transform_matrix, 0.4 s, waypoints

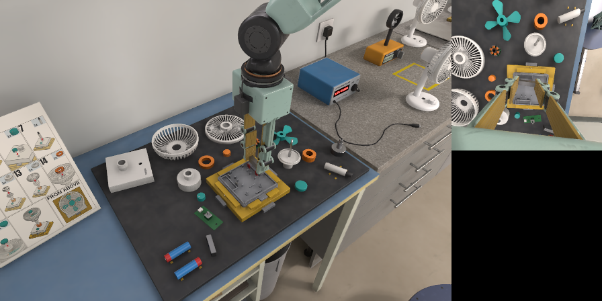R 456 -682 93, 1 1 -100, 7 100 1, 47. Camera 850 -235 689, -40 -60 -69, -82 57 -2
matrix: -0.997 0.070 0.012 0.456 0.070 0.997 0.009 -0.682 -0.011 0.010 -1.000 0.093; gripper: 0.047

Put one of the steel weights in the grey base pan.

matrix: -1.000 -0.011 0.002 0.447 -0.011 1.000 -0.001 -0.690 -0.002 -0.001 -1.000 0.088; gripper: 0.042
